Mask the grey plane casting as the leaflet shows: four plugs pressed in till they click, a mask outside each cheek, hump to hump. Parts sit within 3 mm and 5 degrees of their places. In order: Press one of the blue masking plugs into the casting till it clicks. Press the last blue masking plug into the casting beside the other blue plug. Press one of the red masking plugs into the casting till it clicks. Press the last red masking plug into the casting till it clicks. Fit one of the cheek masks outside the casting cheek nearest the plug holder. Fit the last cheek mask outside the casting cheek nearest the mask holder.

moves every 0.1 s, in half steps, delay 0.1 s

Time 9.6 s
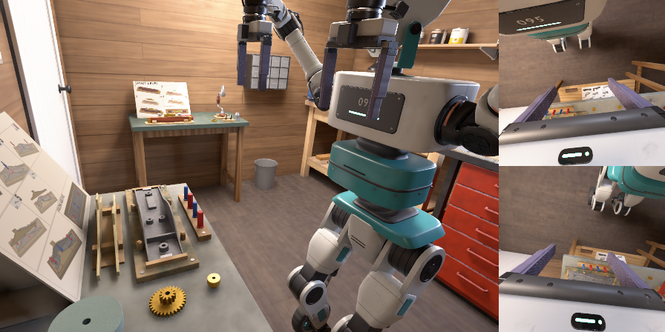C522 R501521467500600500545500411128e532470534 L553525400500600500546500411128e600471343

hold
B503500505
B510500517
B520501533
R496502495 B530501548
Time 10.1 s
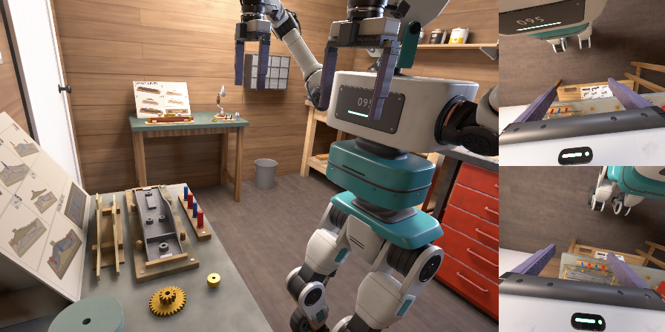C522 R499521463500600500549500413128e528470531 L552525397500600500549500413128e601471342

L498502494 B537502559
B540502566
R501500497 B541503568
B539502565
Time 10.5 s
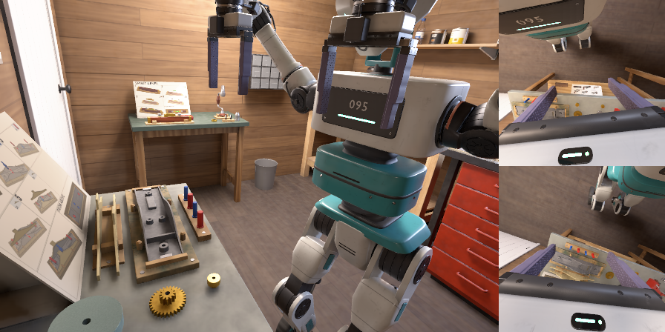C522 R484521433500600500564500423128e503470508 L549525378500600500564500423128e607471334

B535502558
B528502547
B519501532
R501498504 B509500516
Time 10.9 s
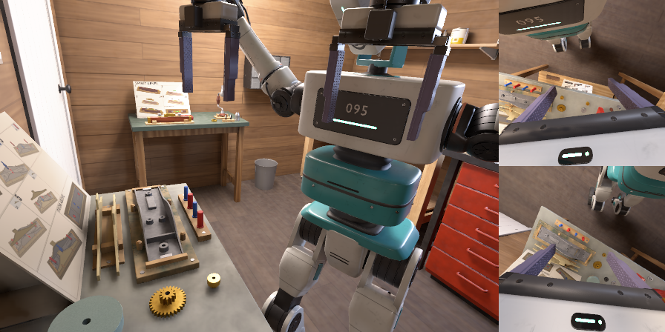C522 R477522404500600500575500434128e481470480 L550525361500600500575500434128e615471327

R500498506 L500498506
hold
hold
hold
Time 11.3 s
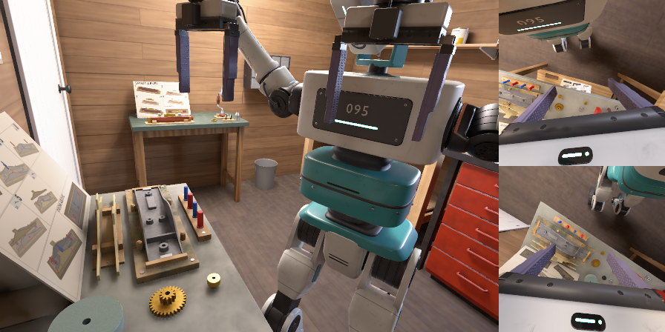C522 R476521403500600500576500436128e479470475 L550525361500600500576500436128e616471326

hold
hold
R499516503500502500460
R495536504500504500460
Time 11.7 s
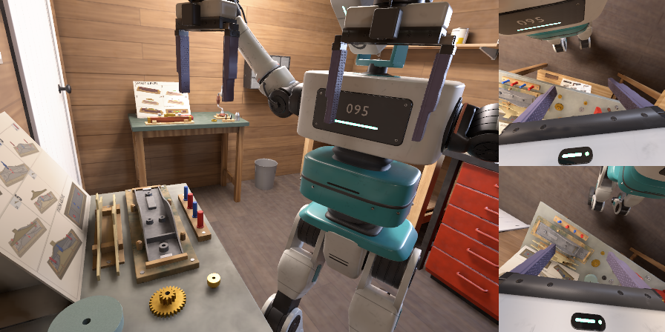C522 R476522402500600500576500435128e479470476 L550525360500600500576500436128e616471327

R492562507500508500460
R491580510500512500460
R491590510500514500460
R491596510500516500460
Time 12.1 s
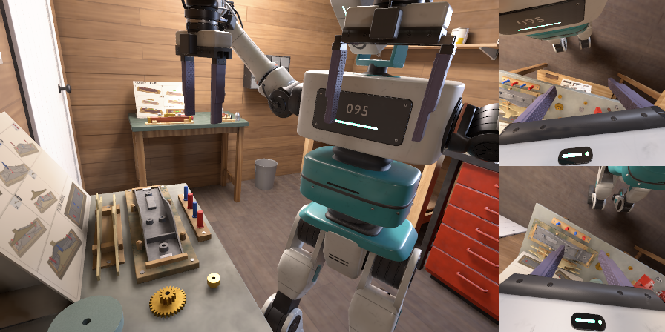C522 R475536404500600500572500430074e476474478 L550525360500600500576500436128e616471326

R491598512500518500466
R490596512498520501500
R490596512498520501500e476534509
R491596510500518500500
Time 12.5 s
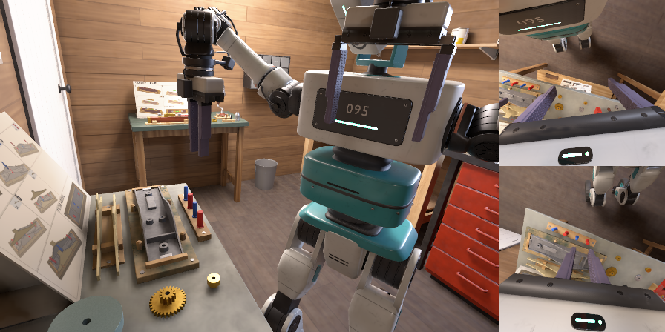C522 R472558407500600500561500421030e471480481 L550525360500600500576500436128e616471326

R491598510500518500500
R489596510498518501500
R491596510498516501500
R491594510500514500500
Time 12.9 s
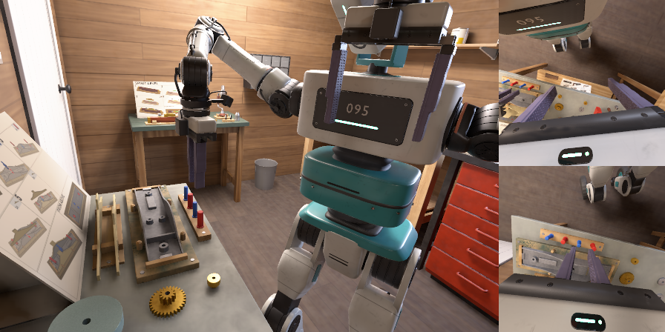C522 R470579409500600500549500413030e466486480 L550525360500600500576500436128e616471326

R494586506500510500500
R497574503498506501500
R499556503
R498536501
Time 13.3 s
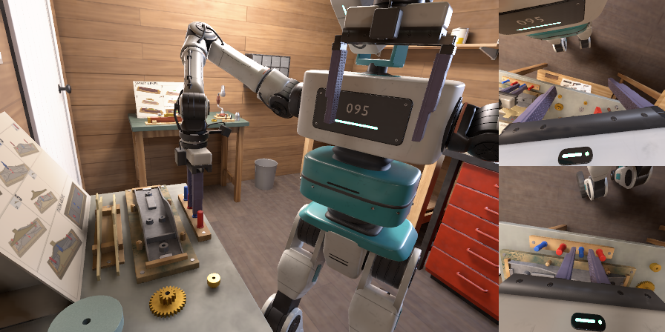C522 R469598410500600500543500410030e462491475 L550525360500600500576500436128e616471326

R500518500
hold
hold
hold
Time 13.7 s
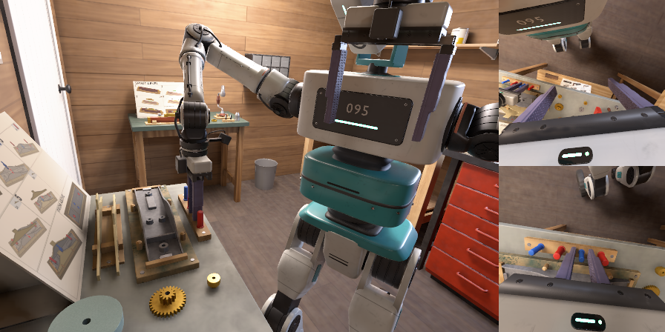C522 R469601410500600500544500410030e461492472 L550525360500600500576500436128e616471326

R500498500500500500470
hold
R500500500
hold
hold
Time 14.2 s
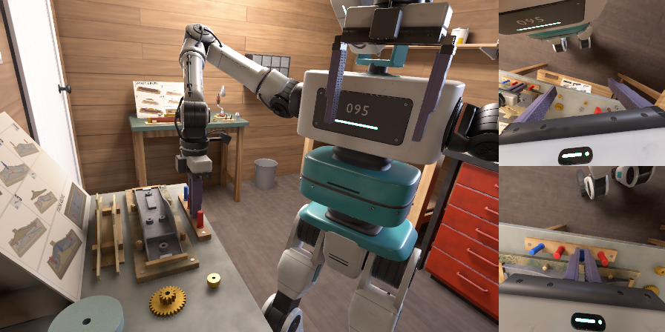C522 R469601410500600500544500410011e461492473 L550525360500600500576500436128e616471326

hold
R500490500
R500474500
R495454498
R487438494
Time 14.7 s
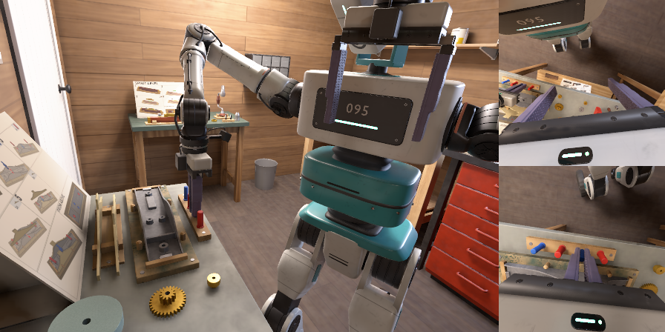C522 R469598410500600499544500410010e462491474 L550525360500600500576500436128e616471326

R470436488
R449448478
R432470472
R422492467
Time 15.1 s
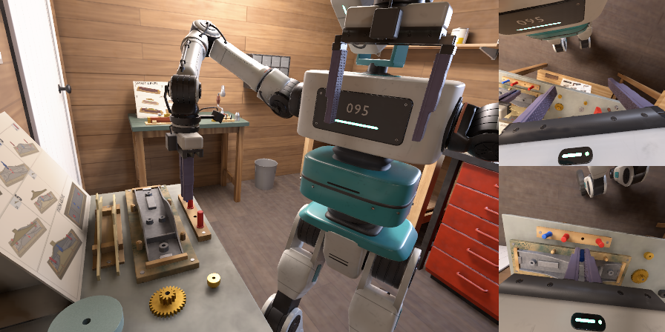C522 R463585407500600499544499410010e464489477 L550525360500600500576500436128e616471326

R421512465
R429528468
R448536479
R472534489
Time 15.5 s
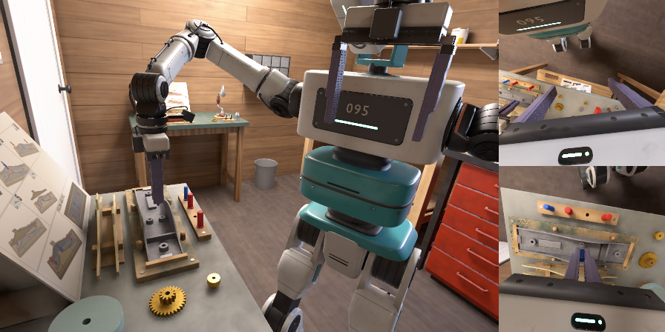C522 R446587400501600500544500410010e461491468 L550525360500600500576500436128e616471326

R490526495
R497512499501502502500
hold
R502500499500500500500
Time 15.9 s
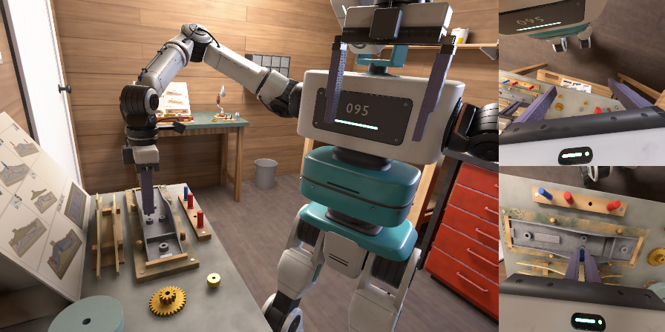C522 R443592399500600500543500410010e459493464 L550525360500600500576500436128e616471326

hold
hold
R500506500
R500512500
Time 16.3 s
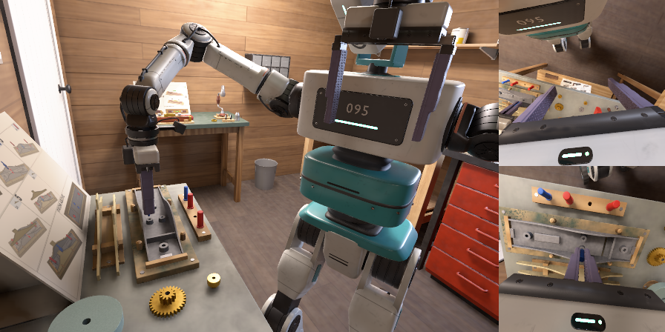C522 R443593398500600500543500410010e459493464 L550525360500600500576500436128e616471326

R501516502
R500514500
R500518500
R500524500
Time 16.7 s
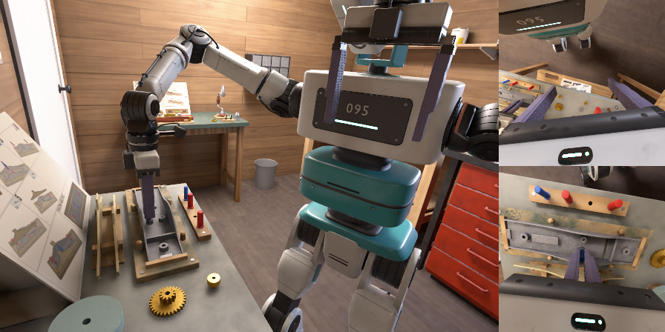C522 R443596399500600500543500410010e459494463 L550525360500600500576500436128e616471326

R500526500
R500534500
hold
hold
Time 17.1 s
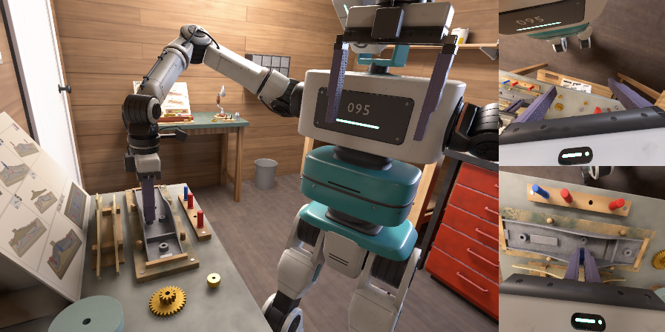C522 R443597399499600500543501410011e458494462 L551525361500600500576500436128e616471326

R498516501
R498500501
R500496500
hold
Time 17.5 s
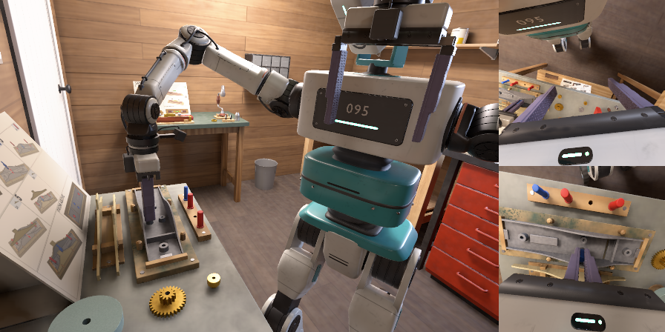C522 R443597399500600500543500410010e459494463 L550525360500600500577500436128e616471326

hold
hold
R500496500500500500520
hold
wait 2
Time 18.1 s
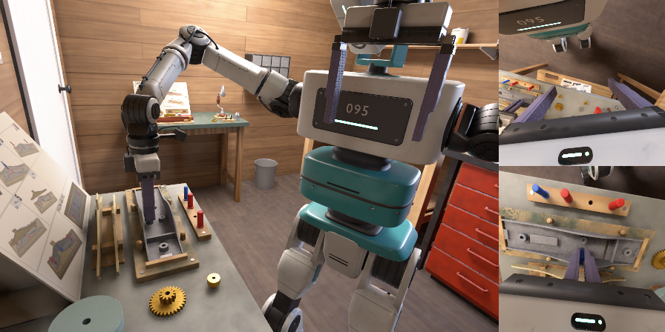C522 R443597399500600500543500410010e459494463 L550525360500600500576500436128e616471326

hold
hold
R500498500
R500474500
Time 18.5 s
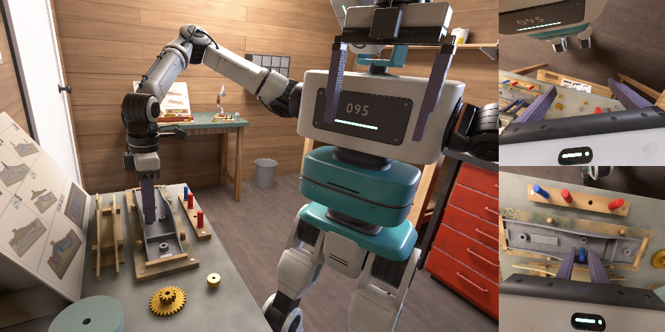C522 R443596399500600500543500410030e459494463 L550525360500600500576500436128e616471326

R501446502
R507434514
R514440531
R524466559
